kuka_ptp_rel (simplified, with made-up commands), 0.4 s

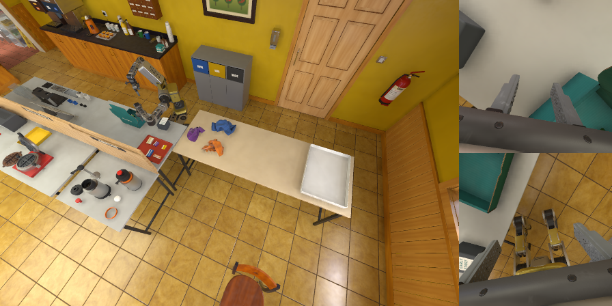R joints 145 23 -110 102 -40 86 -112, 336 -57 302, 0 0 -100, 0 -100 0, 110. L joints 93 58 -85 125 -89 104 -30, 354 241 121, 1 16 -99, 99 -12 -1, 48. Torso joints 335. Base. Camera -258 1918 1733, -13 -49 -86, -96 28 -1

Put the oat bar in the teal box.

L: PTP_REL {A1 -2.07, A2 17.87, A3 0.81, A4 1.73, A5 -2.45, A6 0.05, A7 -5.73}
